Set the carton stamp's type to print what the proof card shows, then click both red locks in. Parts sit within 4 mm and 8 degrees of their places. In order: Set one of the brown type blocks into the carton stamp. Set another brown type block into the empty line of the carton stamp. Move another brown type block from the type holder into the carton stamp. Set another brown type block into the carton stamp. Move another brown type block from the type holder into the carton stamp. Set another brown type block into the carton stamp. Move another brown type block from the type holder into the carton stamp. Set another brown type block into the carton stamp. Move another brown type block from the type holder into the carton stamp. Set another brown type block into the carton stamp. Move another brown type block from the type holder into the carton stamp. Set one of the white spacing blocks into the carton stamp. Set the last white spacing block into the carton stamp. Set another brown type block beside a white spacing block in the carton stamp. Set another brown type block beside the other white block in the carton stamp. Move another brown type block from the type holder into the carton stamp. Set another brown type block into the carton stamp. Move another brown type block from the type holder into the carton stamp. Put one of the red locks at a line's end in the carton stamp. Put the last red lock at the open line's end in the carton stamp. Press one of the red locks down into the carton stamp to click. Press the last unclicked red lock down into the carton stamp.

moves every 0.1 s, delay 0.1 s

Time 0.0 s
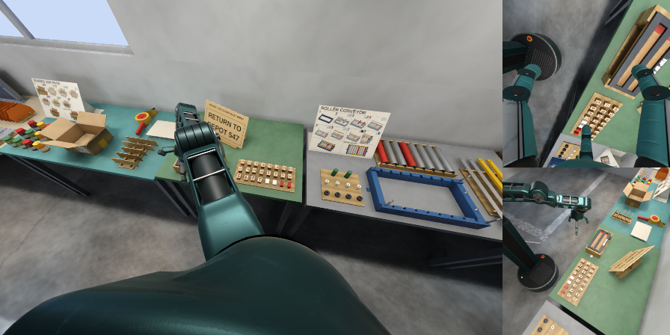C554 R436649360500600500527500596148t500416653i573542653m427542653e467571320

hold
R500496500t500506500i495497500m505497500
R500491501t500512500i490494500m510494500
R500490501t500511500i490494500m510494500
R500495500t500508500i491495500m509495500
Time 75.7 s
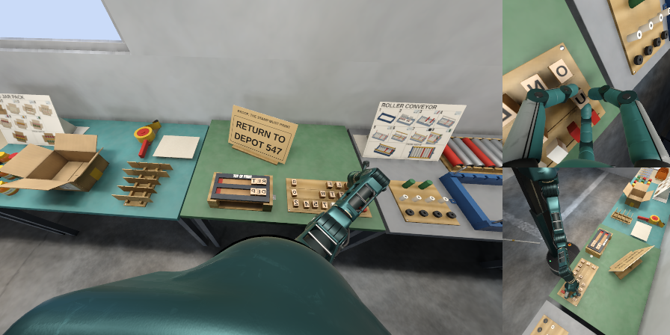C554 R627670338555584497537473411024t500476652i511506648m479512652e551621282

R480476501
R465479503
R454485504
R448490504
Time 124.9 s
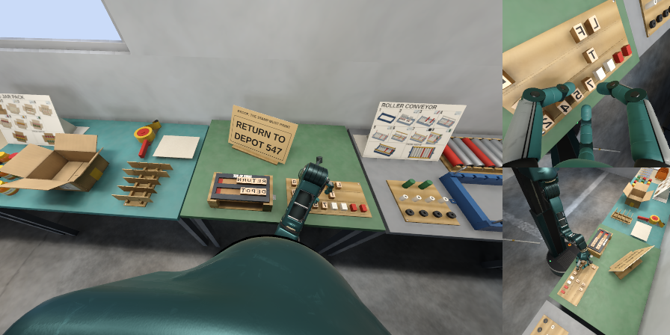C554 R575659332554584496536473411040t500471653i524514652m475514652e521641272

R552511490
R551511490501500499500
R542512491
R527512494
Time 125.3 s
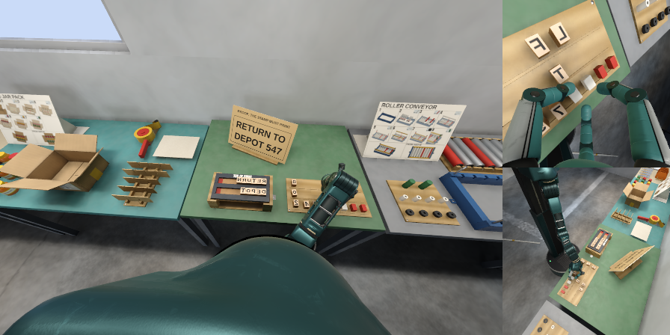C554 R597664328554584496536473411040t500471653i524514652m475514652e530638271

R513509498
hold
R500501500
hold
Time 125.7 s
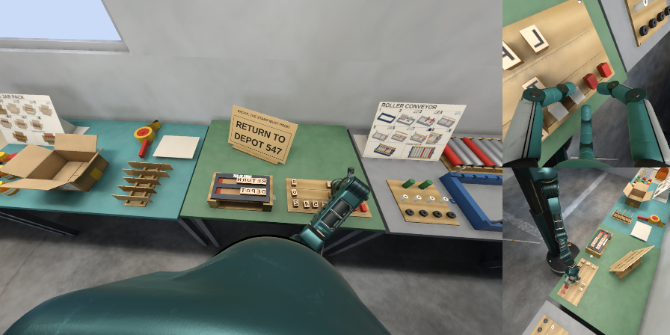C554 R605667326554584496536473411040t500471653i524514652m475514652e534637271

hold
R501504499
R503508497
R502511497
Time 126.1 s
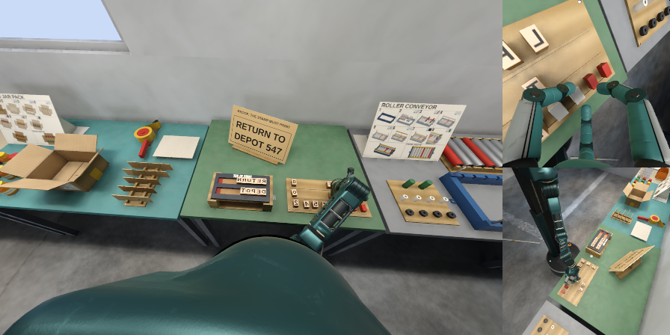C554 R605668326554584496536473411040t500471653i524514652m475514652e534637271

R501511499
R500509500
R500505500
hold
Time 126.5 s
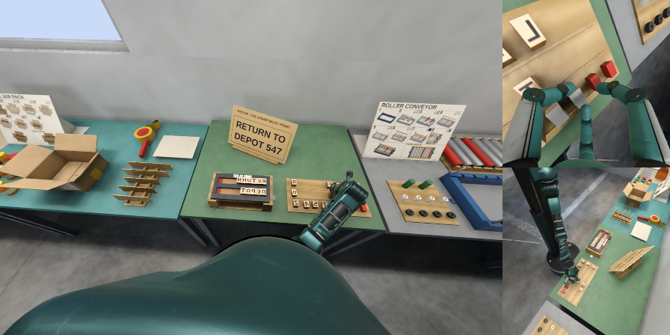C554 R606672325554584496536473411040t500471653i524514652m475514652e533638270

hold
hold
Rt500505500i497498501m504498500
hold
Rt500505500i496498500m504498500
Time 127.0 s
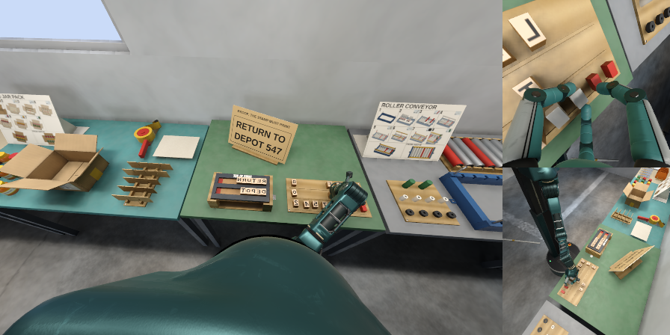C554 R606673325554584496536473411036t500474653i523513653m477513652e533638269

Rt500502499i498499499m502499499
Rt500505498i495497497m507496497
Rt500508497i491495496m511494495
Rt500508497i492495496m511494495
Rt500509496i494496497m511494495
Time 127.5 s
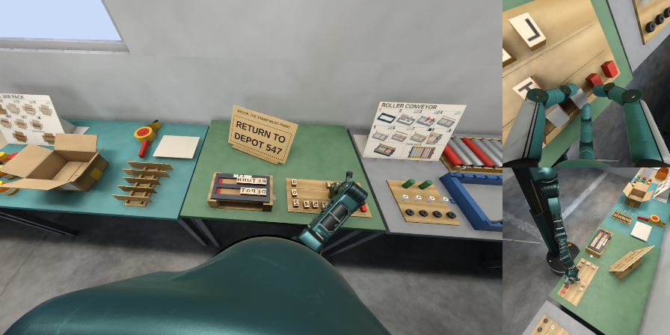C554 R606673325554584496536473411029t500476652i517510650m479512652e533638269

Ri497498499
Rt500509497
R500495500
R500487500
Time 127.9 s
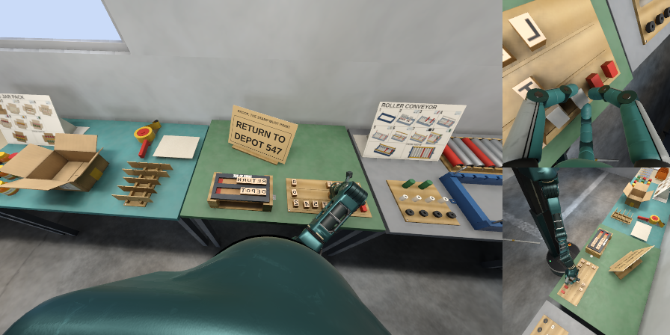C554 R606673325554584496536473411024t500476652i511506648m479512652e533638269

R493479501
R480475502
R466477503
R455483504
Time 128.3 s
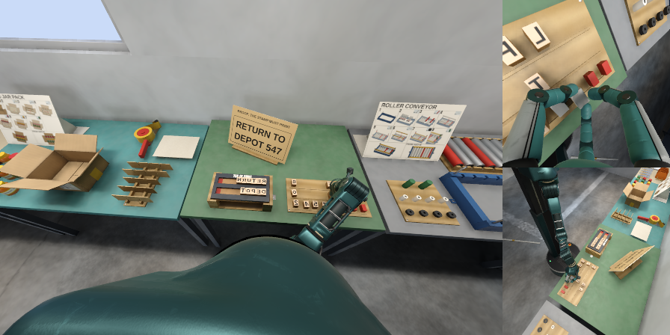C554 R602665326554584497536473411023t500476652i510506648m479512652e532638270

R448488505
R446489505
R447489505
R448489505
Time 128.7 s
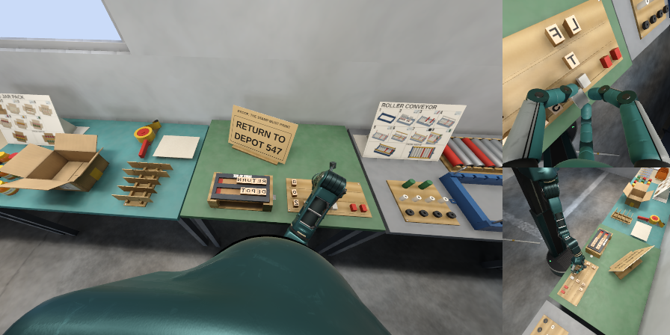C554 R581659328555584497536473411023t500476652i510506648m479512652e523641269

R447490505
R446490505
R447489505
R447489505
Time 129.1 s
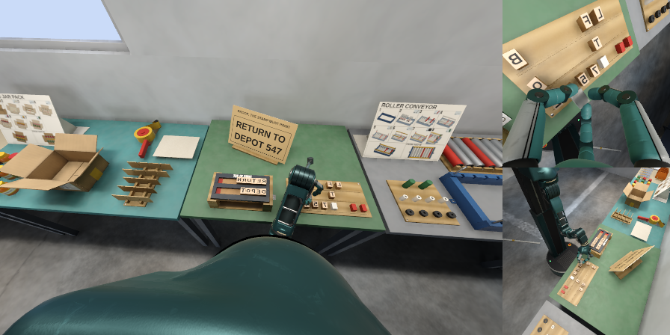C554 R559654330555584497536473411023t500476652i510506648m479512652e514643269

R447489505
R447490505
R446492505
R446495505
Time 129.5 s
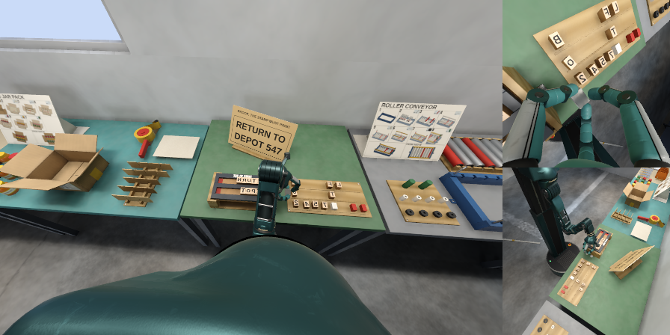C554 R536650332555584497536473411023t500476652i510506648m479512652e506643271

R447497505
R446499505
R446500505
R446500505
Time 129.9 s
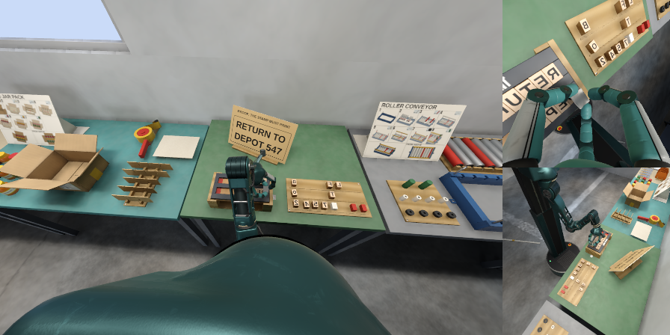C554 R513648334555584496536473411023t500476652i510506648m479512652e497642274

R447500505
R449500505
R461505504
R479512502
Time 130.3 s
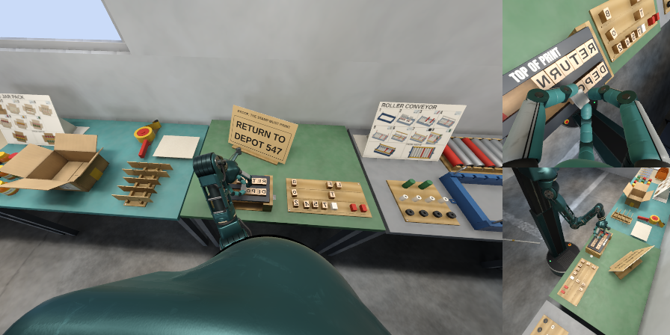C554 R491648336555584496535473411023t500476652i510506648m479512652e487639277

R493513500
R500508500
R501502500
hold
